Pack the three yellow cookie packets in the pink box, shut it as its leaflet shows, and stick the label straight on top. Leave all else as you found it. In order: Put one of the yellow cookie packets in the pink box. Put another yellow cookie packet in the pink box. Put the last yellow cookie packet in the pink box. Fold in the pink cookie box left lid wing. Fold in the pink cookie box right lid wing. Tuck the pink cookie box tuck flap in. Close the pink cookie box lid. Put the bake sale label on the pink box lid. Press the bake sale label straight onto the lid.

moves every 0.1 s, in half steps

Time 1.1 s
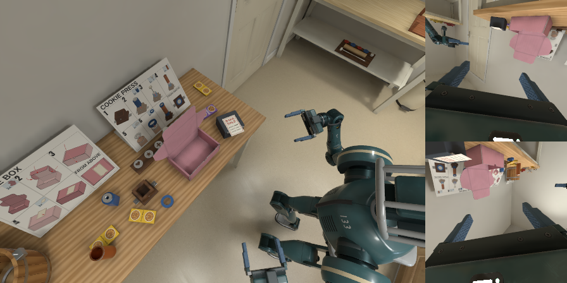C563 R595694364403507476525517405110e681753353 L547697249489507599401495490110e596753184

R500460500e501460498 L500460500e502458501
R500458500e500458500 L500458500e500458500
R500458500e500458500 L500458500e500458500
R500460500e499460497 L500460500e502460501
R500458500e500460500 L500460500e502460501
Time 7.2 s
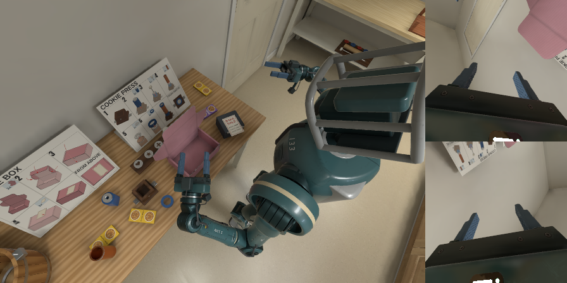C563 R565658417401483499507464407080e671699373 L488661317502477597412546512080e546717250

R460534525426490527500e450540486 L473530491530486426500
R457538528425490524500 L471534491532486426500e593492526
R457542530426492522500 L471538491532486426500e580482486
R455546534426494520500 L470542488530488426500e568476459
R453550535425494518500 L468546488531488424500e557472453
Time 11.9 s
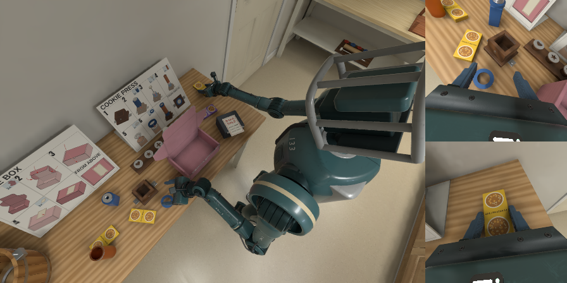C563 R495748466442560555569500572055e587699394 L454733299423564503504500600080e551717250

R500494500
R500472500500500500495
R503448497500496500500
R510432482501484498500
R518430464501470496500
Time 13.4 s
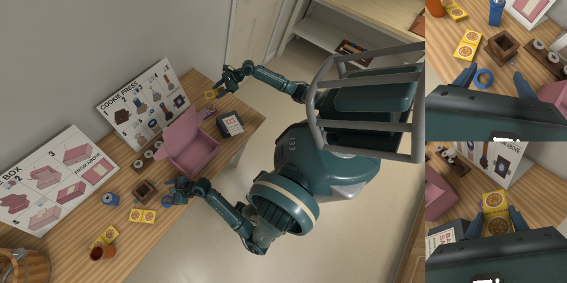C563 R513717430432571483470495595054e619694412 L454733299423564503504500600080e551717250

R539468437499444491500
R540466439499444491500
R540466439501444492500
R539466443501446492500
R535472450500454494500
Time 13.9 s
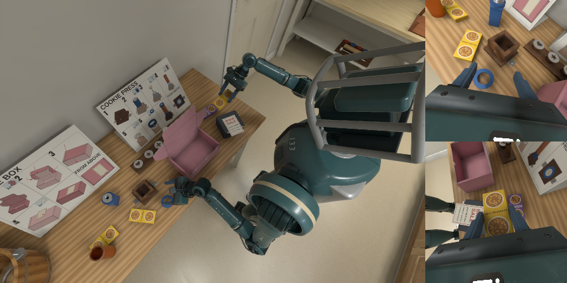C563 R524708414454576454429498570054e618688417 L454733299423564503504500600080e551717250

R526478464500464494500
R514488482499480496500
hold
R500500500
hold
B499501500
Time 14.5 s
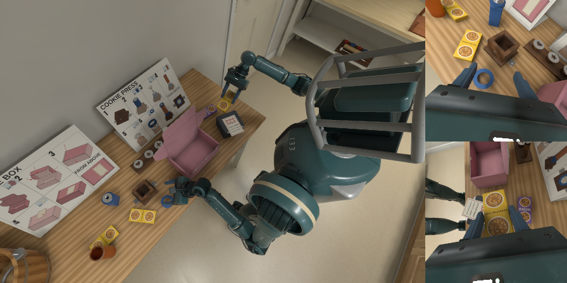C563 R526706411461577449420500561054e616686418 L454733299423564503504500600080e551717250

B497505499
B494512496
B490519494
B487526492
B485530491
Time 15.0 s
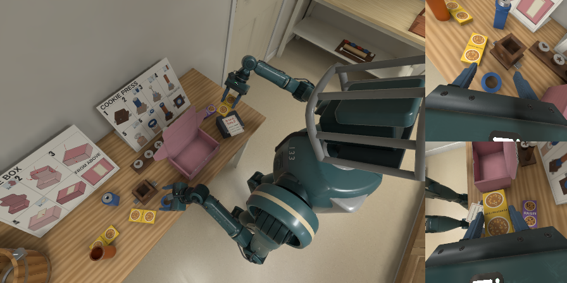C563 R526706402460577449422500562054e616686410 L451733292423564505506500600080e548717242

B484533489
B483534489
B484533490
B485529491
B487525492
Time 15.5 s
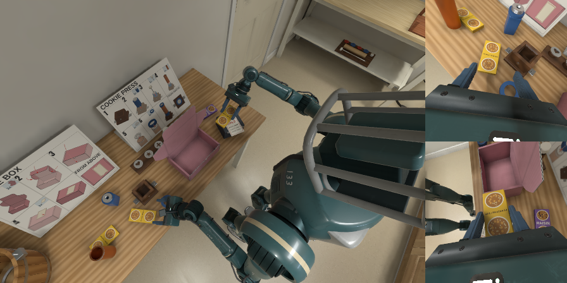C563 R525706386458577451424500565054e615686390 L446733279424564508510500600080e541717225

B490519494
B494512496
hold
hold
hold
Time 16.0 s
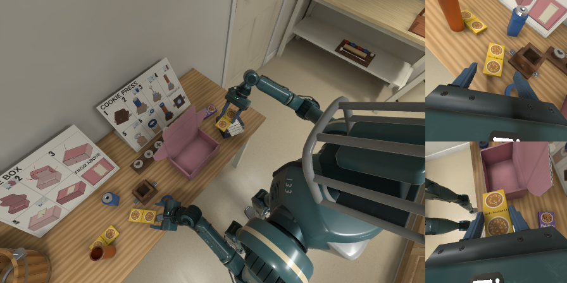C563 R525706382458577451425500566054e615686384 L445733276424564508511500599080e538717220

hold
hold
hold
R496500499
R482506486
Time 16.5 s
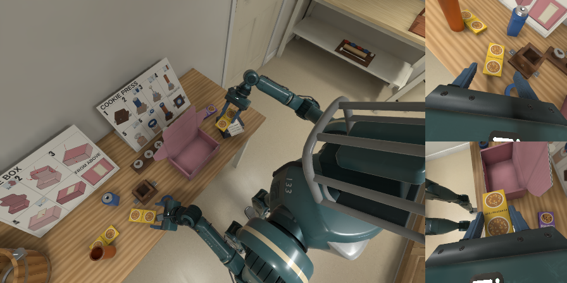C563 R524706382458577451425500566054e615686384 L445733276424564508511500599080e539717220

R464512469
R443518454
R431522446
R424524442
R425524440
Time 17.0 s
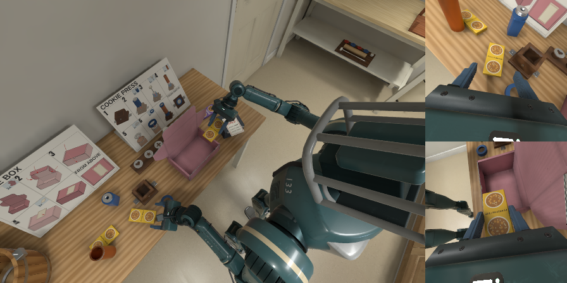C563 R507712369458577451424501566054e602689380 L445733276424564508511500599080e539717220

R425524440
R425524440
R424528442
R430536444
R448548458501500503500
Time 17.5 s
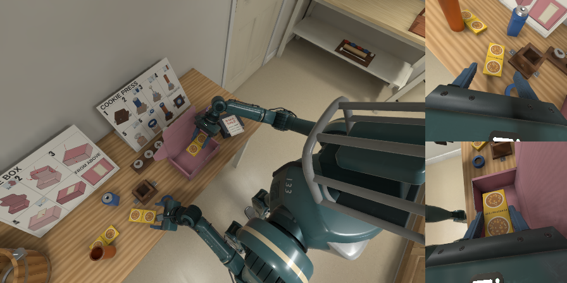C563 R488720354458577451424501565054e586691371 L445733276424564508511500599080e539717220

R468560475
R487572489
R496574499500500500500
R500570500
R500558500
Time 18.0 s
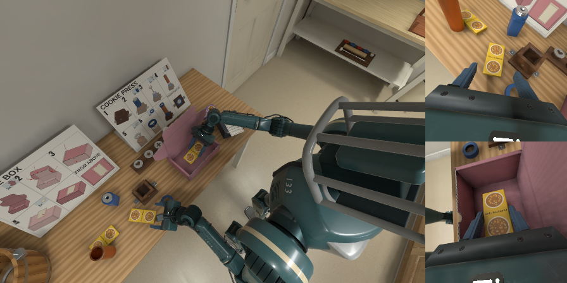C563 R485738351458577451424500565054e582695365 L445733276424564508511500599080e539717220

R500546500
R499536502
R499532502
R500528500
R503522499
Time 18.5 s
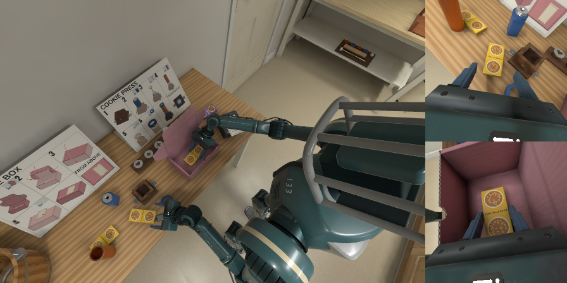C563 R485747352458576451424500565055e581697362 L445733276424564508511500599080e539717220

R501510498
hold
hold
R501504498501500498522
hold
hold
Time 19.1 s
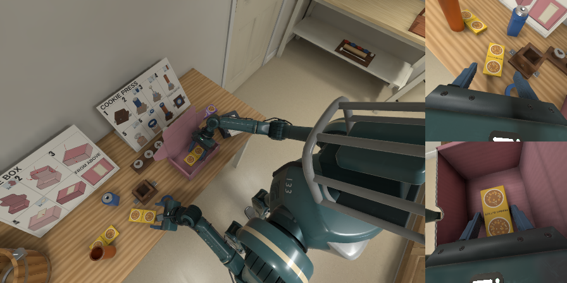C563 R485748351458576451424500565069e581697362 L445733276424564508511500599080e539717220

hold
hold
hold
R500488500
R500468500
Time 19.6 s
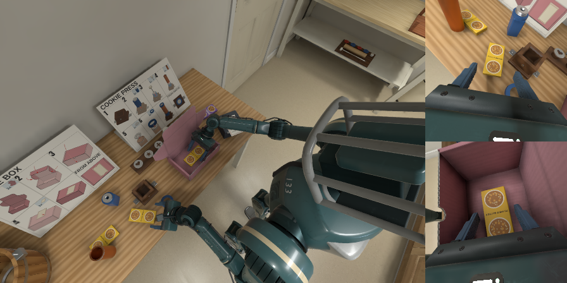C563 R485746351458577451424500565076e581697362 L445733276424564508511500599080e539717220

R501444503
R502424501
R510412507
R524408516
R540416534497500501500
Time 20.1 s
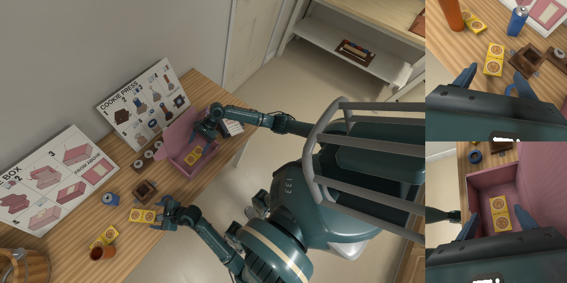C563 R489725354458577452425500566076e585694368 L445733276424564508511500599080e539717220

R550428554494498504500
R555436570492498506500
R559442578494500504500
R562446577495500503500
R562448577495500503500
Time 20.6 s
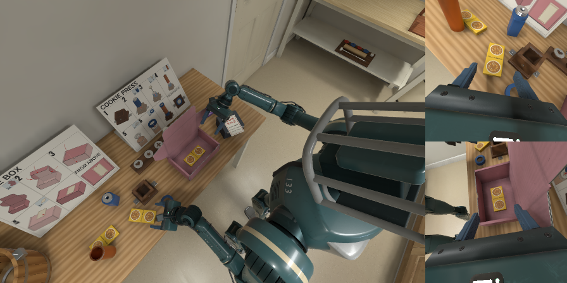C563 R504709373455572448425500566076e597689378 L445733276424564508511500599080e539717220

R555450583497500503500
R542456591497500503500
R516472595494500504500
R481496593494500504500
R462510578494500504500
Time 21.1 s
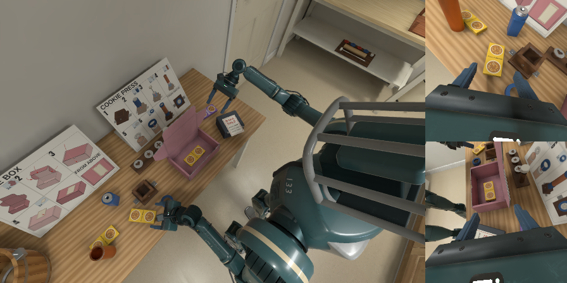C563 R509701397452568445425500566076e597680385 L445733276424564508511500599080e539717220

R463514555
R475512532499500502500
R487506515
hold
hold
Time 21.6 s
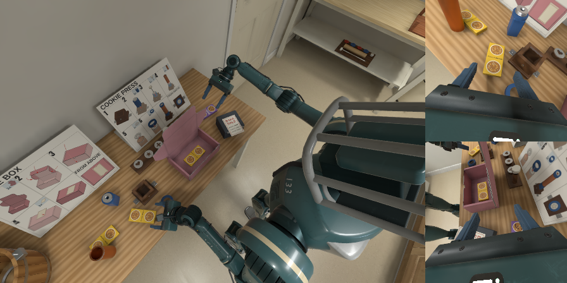C563 R504703403451566443424500565076e588674385 L445733276424564508511500599080e539717220

hold
L488516498
L477534499
L469544498
L466546500500498500500
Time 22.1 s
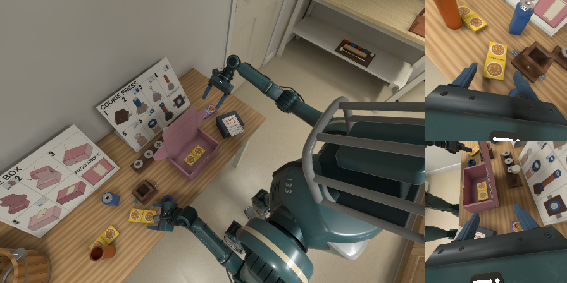C563 R504703403451567444424500565076e588674385 L440740276424564508511500599080e537717220

L471540499
L477530501
L481524500
L483522501
L489516501
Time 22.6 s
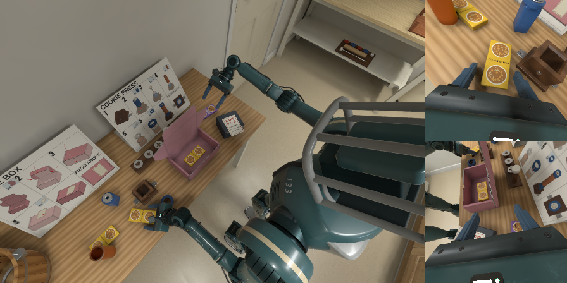C563 R504703403451567444424500565076e588674385 L434748276424564508510500599080e533717223

hold
hold
hold
L500500500500500500471
hold
hold
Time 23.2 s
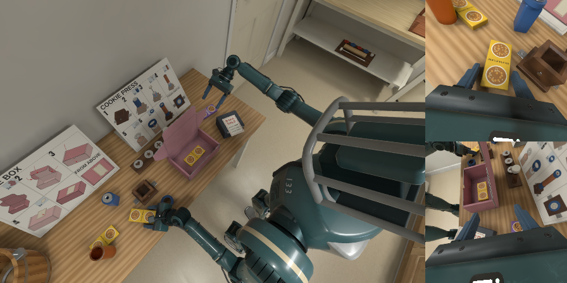C563 R504703403451567444424500565076e588674385 L434748276424564508510500599065e533717223

hold
hold
hold
L502488501
L502466501500500500495
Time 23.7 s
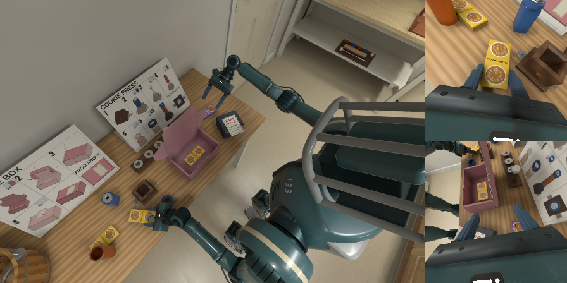C563 R504703403451567444424500565076e588674385 L434747276424564508510500599054e533717223

L503442503500506500500
L508424509498518499500e472490468
L515422518498530499500
L522434524498542499500
L528446532498552499500
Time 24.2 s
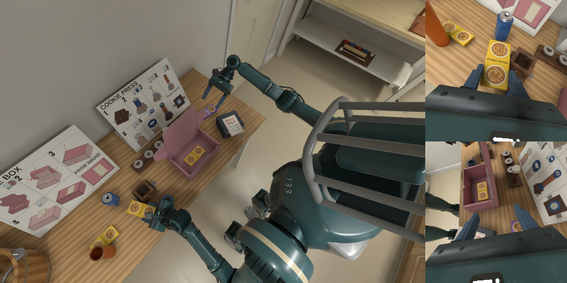C563 R504703403451567444424500565076e588674385 L438729280428565525534501594054e527714214

L528460538496554499500
L528474543496554499500
L530480545497554497500
L530486545499554497500
L529490547498554499500
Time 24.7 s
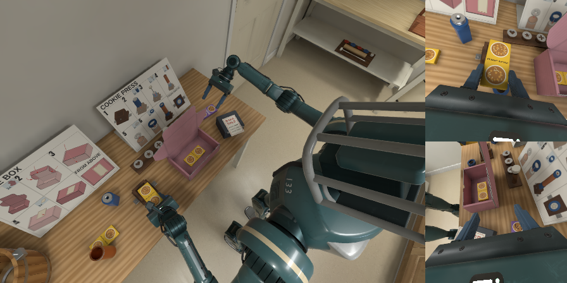C563 R504703403451567444424500565076e588674385 L446723291449567554575503566054e513705200

L529492547498552499500
L529494547498552499500
L529494547497554497500
L527494547497554497500
L528492545498554499500
